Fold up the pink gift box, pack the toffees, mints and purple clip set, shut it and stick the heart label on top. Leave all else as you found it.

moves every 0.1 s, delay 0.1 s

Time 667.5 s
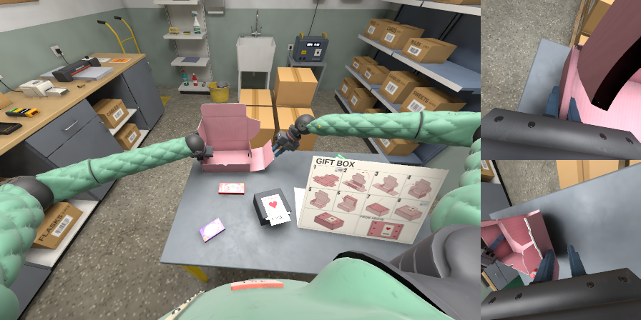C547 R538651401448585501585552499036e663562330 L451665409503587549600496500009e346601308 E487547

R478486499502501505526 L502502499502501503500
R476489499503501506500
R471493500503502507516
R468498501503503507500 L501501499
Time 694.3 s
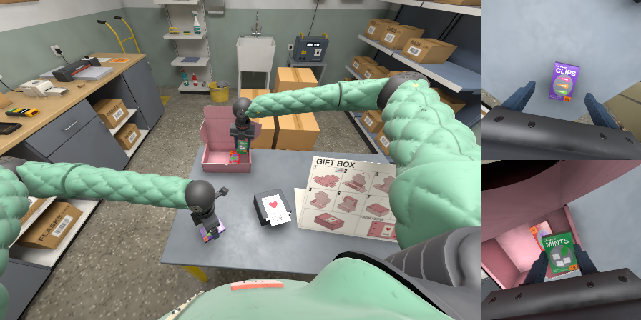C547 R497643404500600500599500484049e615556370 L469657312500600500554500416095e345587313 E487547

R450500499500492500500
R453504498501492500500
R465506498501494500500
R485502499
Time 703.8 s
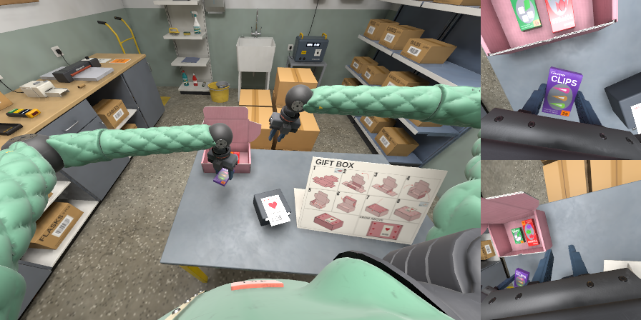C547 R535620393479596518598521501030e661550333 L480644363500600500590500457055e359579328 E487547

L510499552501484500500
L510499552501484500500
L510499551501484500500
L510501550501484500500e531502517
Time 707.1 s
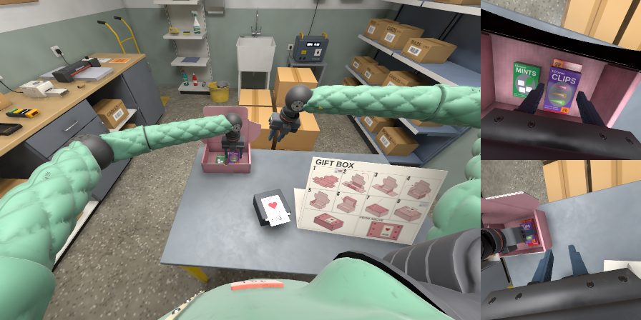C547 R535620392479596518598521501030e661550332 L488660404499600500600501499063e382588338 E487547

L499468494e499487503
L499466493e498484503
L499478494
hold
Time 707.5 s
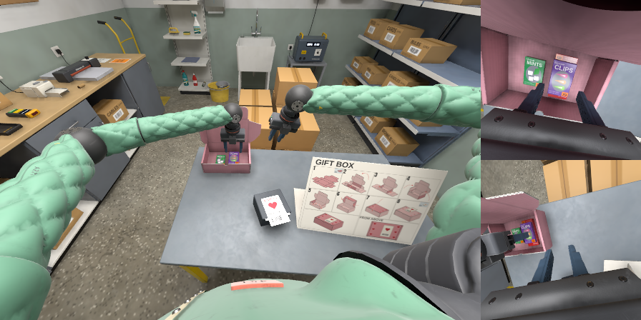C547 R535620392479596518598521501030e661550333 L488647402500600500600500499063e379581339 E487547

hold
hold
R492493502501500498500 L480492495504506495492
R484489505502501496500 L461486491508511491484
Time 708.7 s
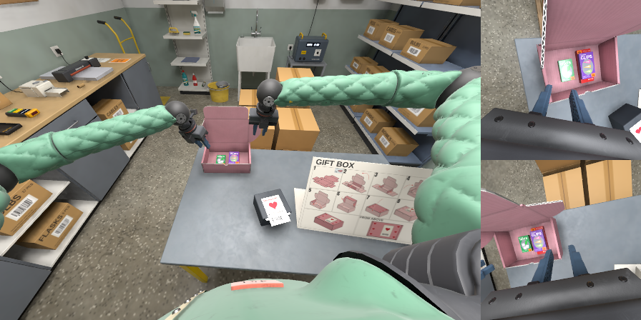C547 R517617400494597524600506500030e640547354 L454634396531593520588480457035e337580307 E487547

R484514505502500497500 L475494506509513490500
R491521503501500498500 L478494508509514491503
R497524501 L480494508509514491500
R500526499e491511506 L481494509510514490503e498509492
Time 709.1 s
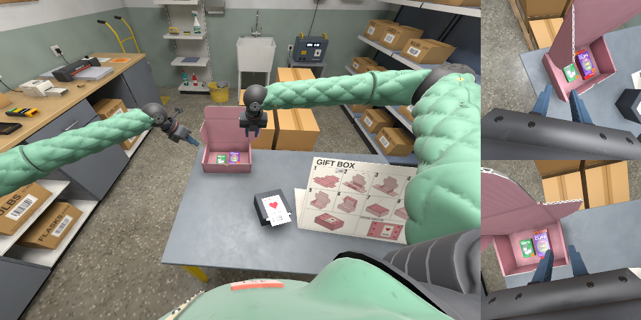C547 R510624403500597526600500499030e632548361 L443631399549584523574475437035e329584294 E487547

R501526499 L482496510509513490500e497513489
R500526499 L482496511510513490500e501519492
R500525499 L485497511510514490500
R500525499 L488496512509514491503
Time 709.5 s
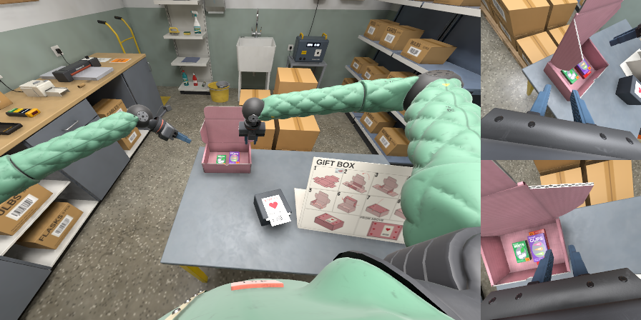C547 R510636403500597526600500499030e630553362 L434629404565573523555475420038e326588287 E487547

R500523499 L493496514509514491500
R501520499 L498497515510514490500
R501511499 L501499515510514490500
L503498516509514491500
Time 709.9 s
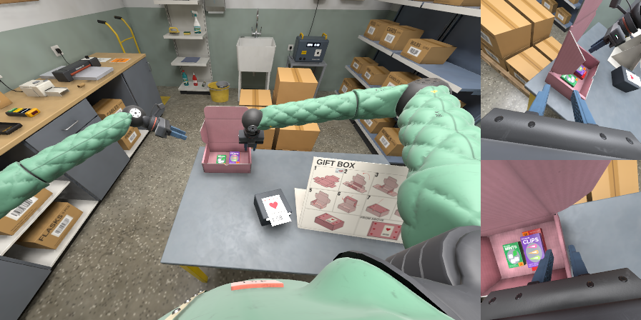C547 R510646403500597526600500499030e629558362 L431628410579559516534481408041e330597288 E487547

L505498517509513491500
L507499517509513490500
L507499517509514490500
L507498516509513491500e532513529
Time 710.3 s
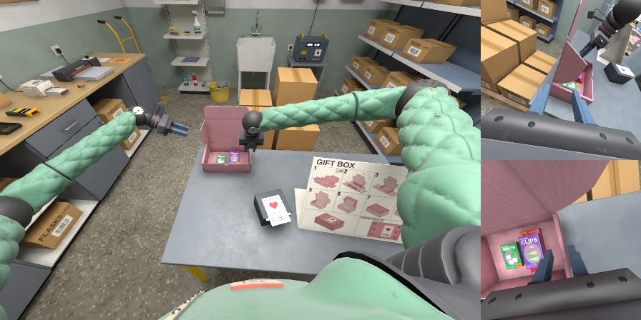C547 R510647403500597526600500499030e629558362 L432628418589545506511491401041e339607295 E487547

L505498510506507495500
L502498502502502499500
hold
hold
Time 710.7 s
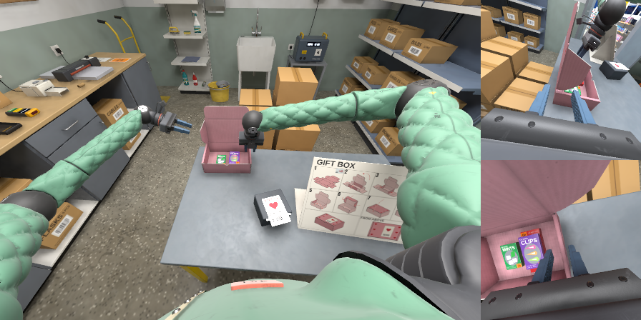C547 R510647403500597526600501499030e629558362 L434628422593538498499499400041e346610301 E487547

R500510499 L504499498
R501521499 L509499499
R501526498 L511500499
R500523498500501500483 L511499499
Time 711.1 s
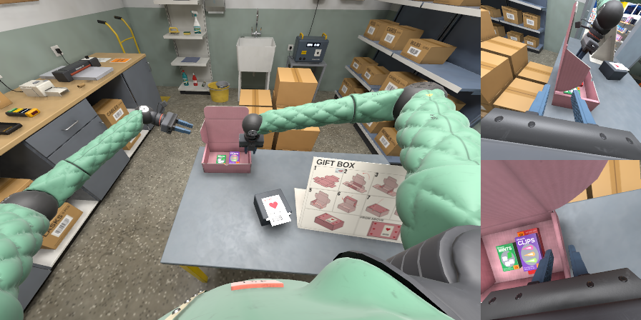C547 R510652403500597526600500499030e628561363 L436628422593538498499498400041e347610302 E487547

R500514499 L511498498
R500504499501500500470 L511498498
L510498497
L510498498500501500500
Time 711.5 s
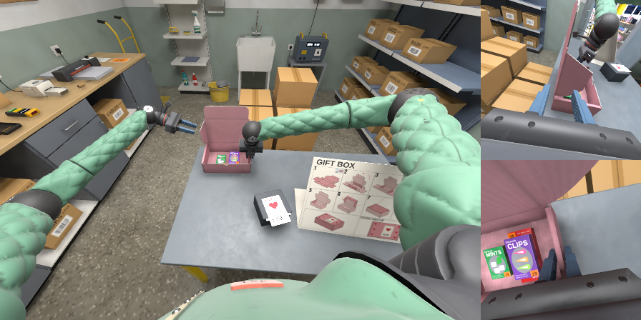C547 R510659403500597526600500498009e627564362 L441629422593538498499499400041e348611302 E487547

L506498499
R499499499 L503498499500500500507
L508497497e506500506
L516495496501500500510e508500507
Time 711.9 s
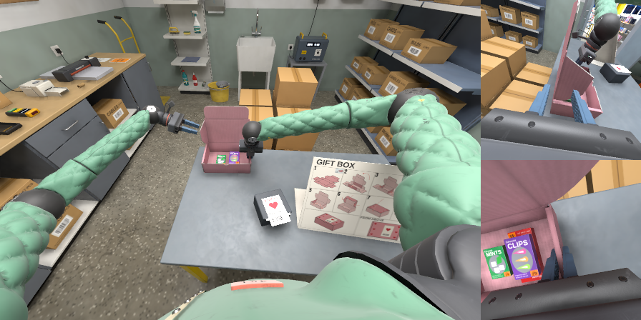C547 R510659403500597526600500498009e627564362 L444628422593538498498498400041e349611303 E487547

L520493496502500500500e510502509
L520493497502500500487e511503509
L519493499500500499500e512502511
L518491501499500499465
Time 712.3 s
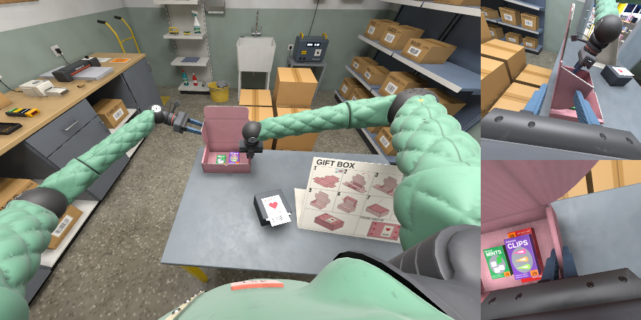C547 R510659403500597526600500498009e627564363 L452627421592538498498500400051e351611305 E487547

L516494502499500500500
L513496503
L509498501499500500500
L505498500499500500495
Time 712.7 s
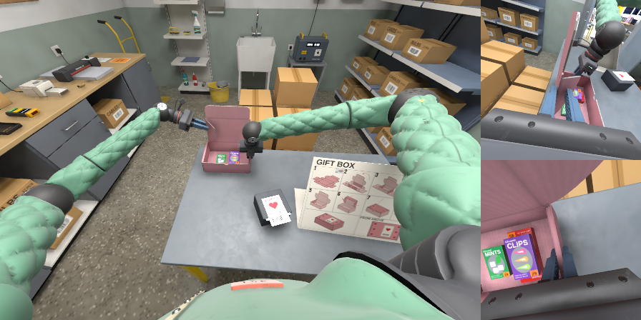C547 R510659403500596526600501498009e627565362 L458625422593538498498499400017e354611308 E487547

R499499499500499499500 L502499500
L502499501
hold
hold
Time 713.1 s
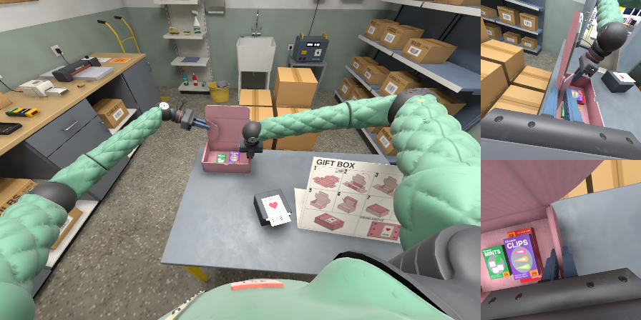C547 R510659403500596526600500498009e627564363 L460625423593538497498498400013e355611309 E487547

L500499499501499500494
L500499499501499500494
L500499498500500500500
hold
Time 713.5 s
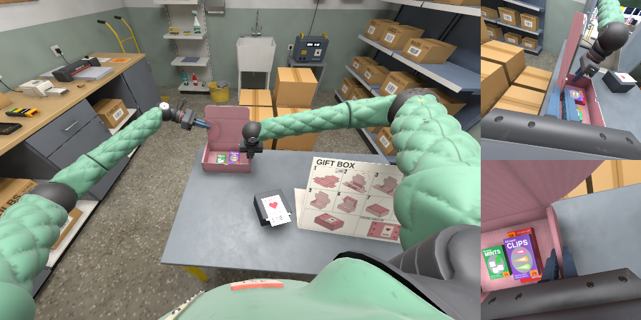C547 R510659403500596526600500498009e627564363 L460625423593538498498498400006e355611309 E487547

hold
L500498499500500500490
hold
hold
L500499499
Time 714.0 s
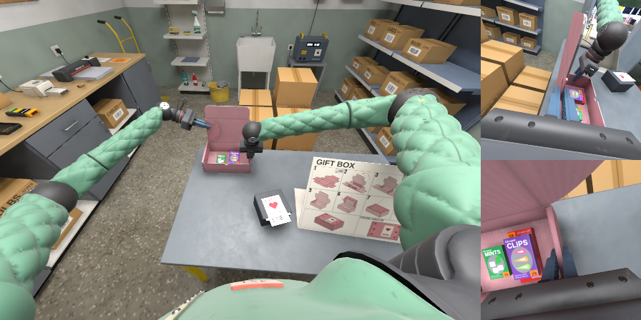C547 R510659403500596526600500498009e627564362 L460625423593538497497498400005e355611310 E487547

L500500499
hold
L500500499
hold
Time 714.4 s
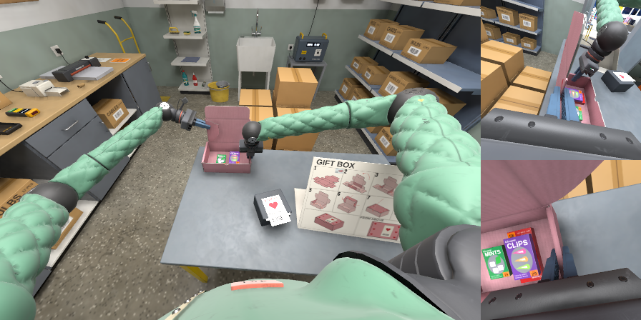C547 R510659403500596526600500498009e627564363 L460625423593537497497498400005e355611310 E487547

hold
R499499499500500500519
hold
hold
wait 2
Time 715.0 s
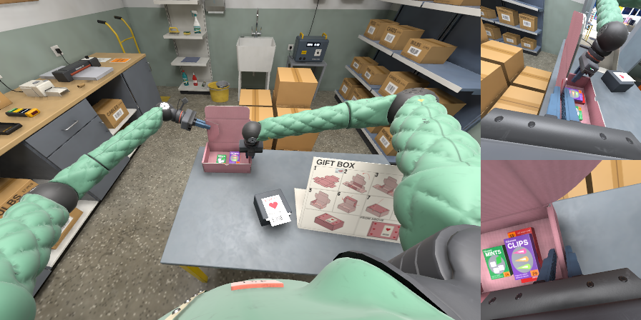C547 R510659403500596526600500498028e627564363 L460625423593537497497498400005e355611310 E487547

hold
R499489498e496495503
R499472498e499487502
R502460500499500503494e506484497
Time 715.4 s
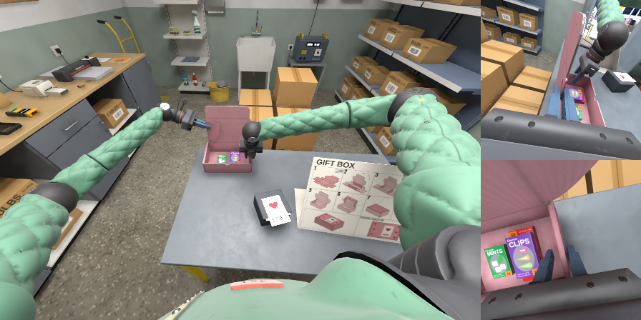C547 R510658403500596526600500498028e627563363 L460625423593537497497498400005e355611309 E487547

R505455501497499507500
R509457501495498511486
R511458503494498515500
R512461504494498516494
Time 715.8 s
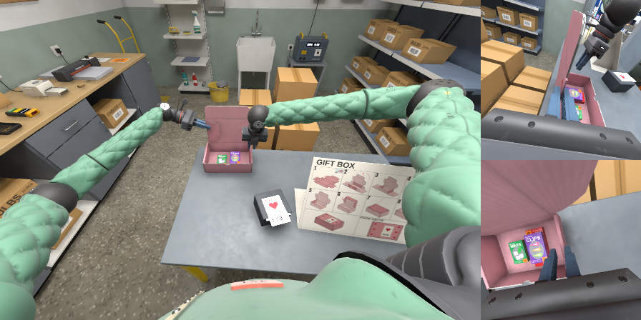C547 R512640403491597522600510500014e636556357 L460625423593538497498498400005e355611309 E487547

R513461504494498517500 L500499499
R512461509494498516494
R510461517495498514500e513495488
R507468528496498510500
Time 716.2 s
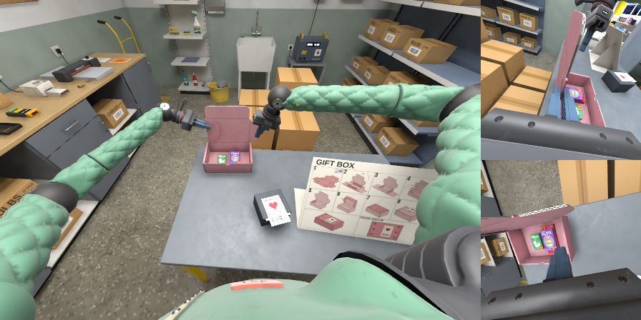C547 R517623406467593513594534501000e649554346 L460625423593538497498498400005e355611310 E487547

R505476540498499505500
R499490542
R493503534
R491507522
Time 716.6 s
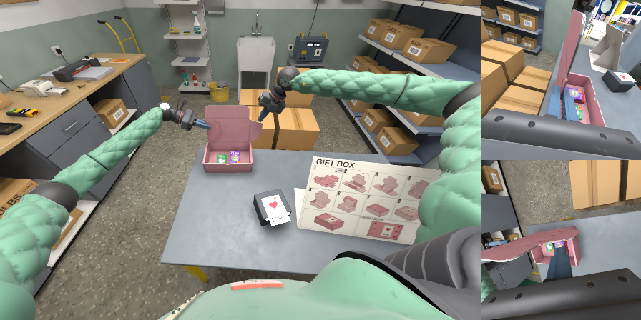C547 R520613422458590509591542501000e648552347 L460625423593538497498498400005e355611310 E487547

R495504509
hold
hold
hold
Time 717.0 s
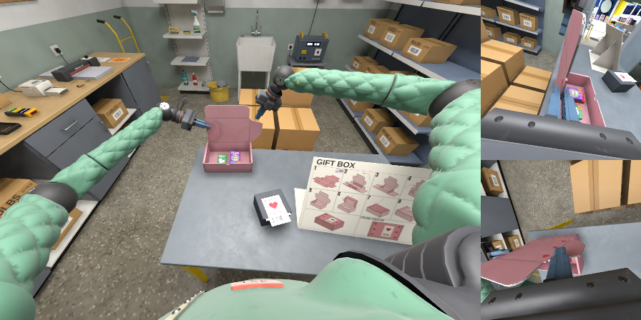C547 R518616428458590509591542501000e645554350 L460625423593538497498498400005e355611309 E487547

hold
hold
R498499499
hold
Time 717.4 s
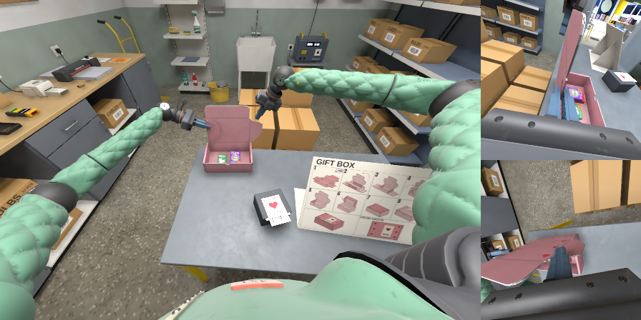C547 R518616428458590509591542501000e644554350 L460625423593538497498498400005e355611309 E487547

hold
hold
R500505499e494503505
R502512499e494504505
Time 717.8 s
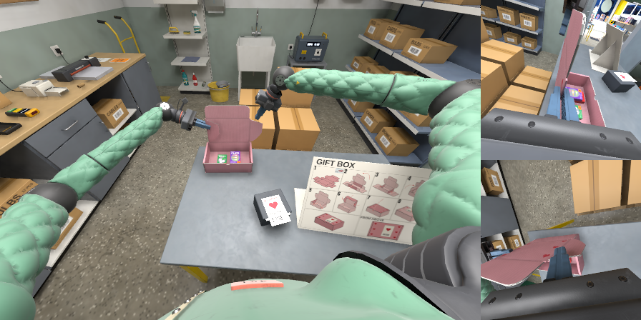C547 R517616428458590509591542501000e644554350 L460625423593538497498498400005e355611309 E487547

R503515499
R503514497
R505509491500500501500 L499498497502499500500
R507505484500499503500 L499498495504499500500
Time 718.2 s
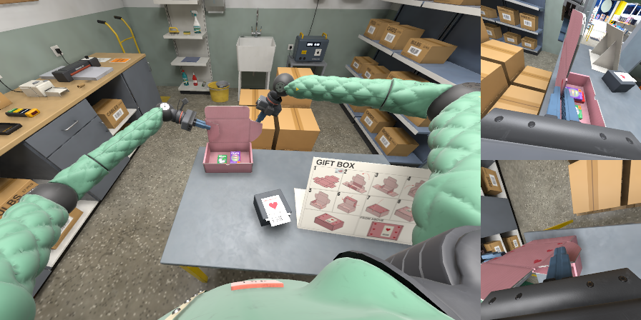C547 R519623428458590509591542501000e645556350 L460626423593538497498499400005e355611309 E487547

R507502481500498503500 L499498494505500500500
R506502481499498503500 L499498494505500500500
R501503481499499503500 L499499495505499499500
R495503482499499504500 L499499495505499499500
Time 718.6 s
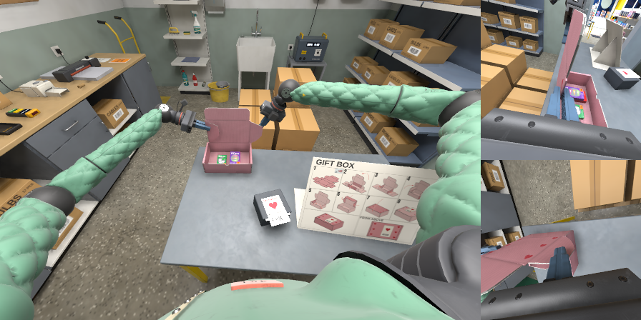C547 R522625421453588508588547502000e650558345 L460626421592538500497506400005e353613307 E487547

R491502482499499504500 L499498495505499500500
R490503482499499504500 L500498495506498500500
R488503483499499504500 L500499495506498499500e500504497
R487503485499500504500 L500499494506498499500
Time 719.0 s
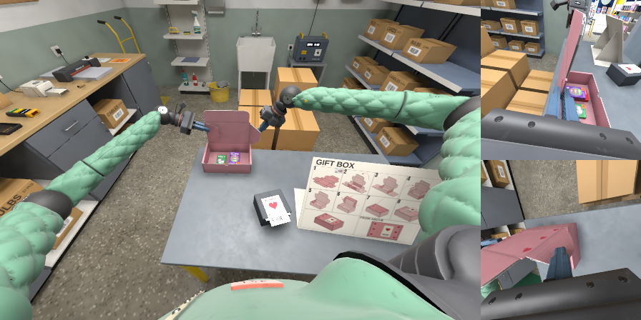C547 R519627414448585506585552503000e653560342 L459626419592538503497514401005e352614305 E487547

R486504487499500504500 L500499494506499500500
R487504487499499504500e494504506 L501500494507499500500
R488505485499499503500 L501500493507499500500
R488505483499500503500 L501501493508499499500
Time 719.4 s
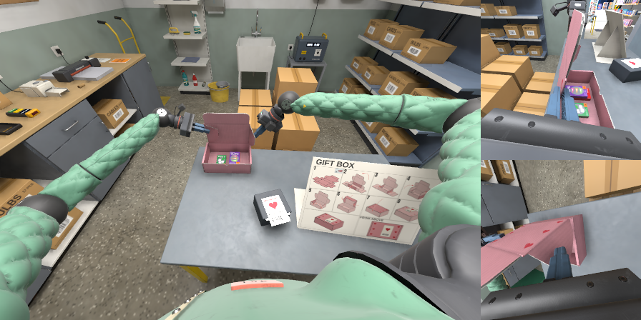C547 R514628408443582505582557502000e653561342 L459626417593537506497523403005e350615302 E487547

R489505482499500503500 L501500492509498500500
R490505483499499503500 L500501492509498500500
R493505485 L500502491510498500500
R496506488498499500500 L500503491511499500500
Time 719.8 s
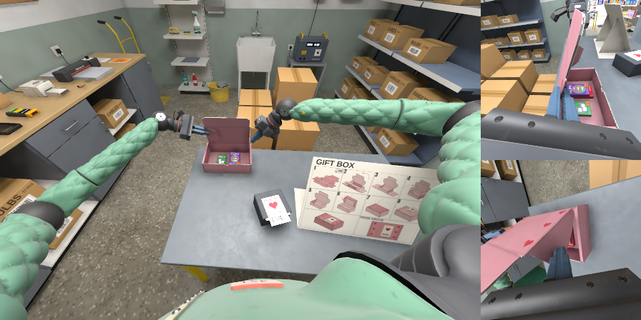C547 R510631402440580503580560502000e653563341 L460627413593536510497534406005e348618298 E487547

R498507490 L500504490512499499500e500511489
R498508491498499500500 L500504490512499499500
R499510491 L500505490513499499500
R499510492498500500500 L500506490514499499500
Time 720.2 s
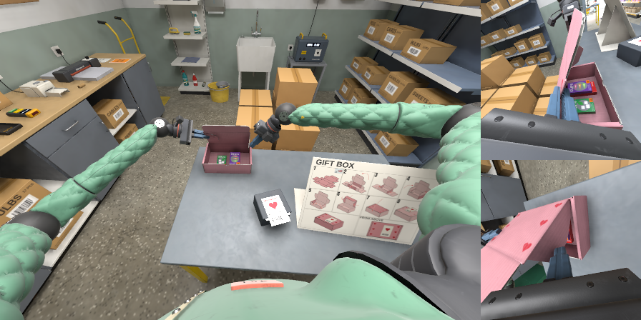C547 R510635398440580500580560501000e654564341 L460629410592534517497550414005e346622292 E487547

R499511492498500500500 L501507490514499499500
R498511492498499500500 L501507490514499499500
R499512493498499500500 L501509490515499499500
R499513494498499500500 L501509490515499499500e505518485
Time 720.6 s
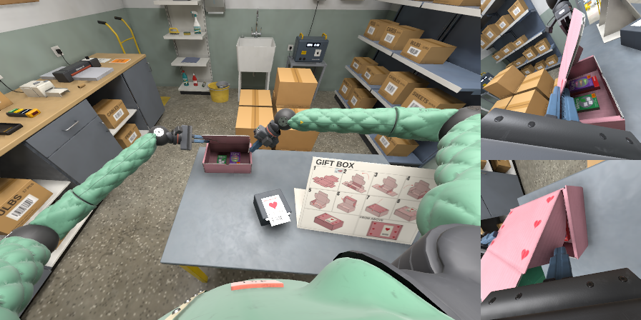C547 R510641395440580498580560500000e653567341 L460632406592530524497568426005e345628285 E487547

R499513495 L500510490514499499500
R501509495499499500500 L500509491514500500500
R512491497499500499500 L500506494509500500500
R522470499501501498500e512486489
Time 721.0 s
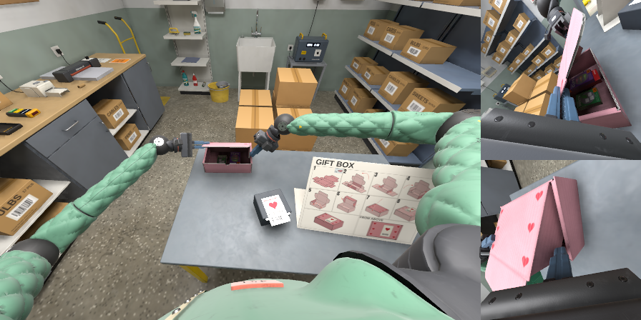C547 R511645393440580495580560499000e653569341 L460636402592524530497581442005e346635277 E487547

R518457500506502496500e512478490
R506453499510502493500
R496451500511503491500
R488455499512504490500
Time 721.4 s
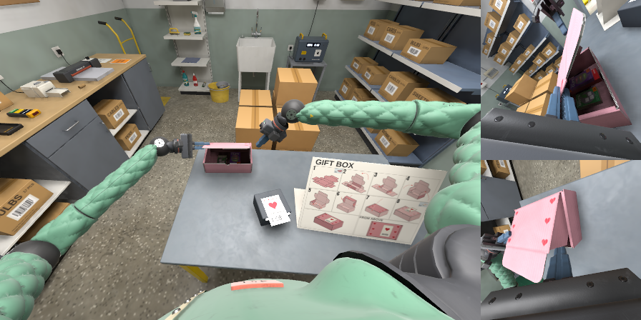C547 R517627394446584506584554503000e658561336 L460637402592524530497582443005e346636276 E487547

R475466496511504491500
R463479492510503492500
R456489491509502493500e461493539
R453495490508502494500e454494541
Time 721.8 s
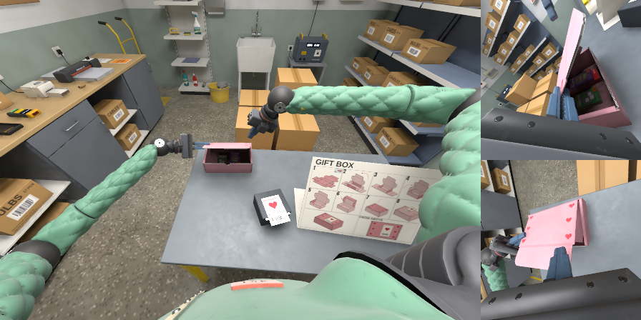C547 R505615392458588522591542506000e651555345 L460637402592524530497582443005e347636277 E487547

R453497489507502495500e450496541
R452497488507502495500
R453498490506502495500
R453501491505502496500
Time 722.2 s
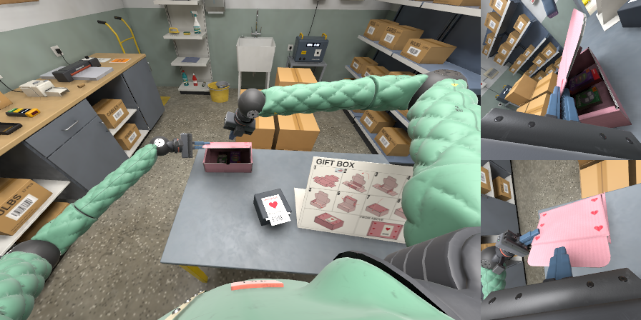C547 R485613388466588533594533507000e631552361 L460636402592524530497582443005e347636276 E487547

R452505494504501498500
R456509497e450505523
R473507498e468505514 Le504503503
R493501499
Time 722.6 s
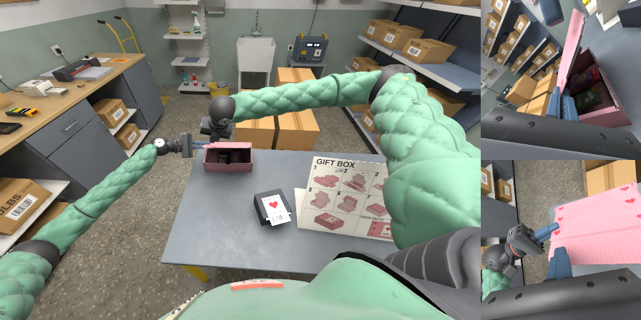C547 R466616386470588537595530507000e609552373 L460636402592524530498582443005e347635276 E487547

hold
R502498498500500500500
hold
R500499499
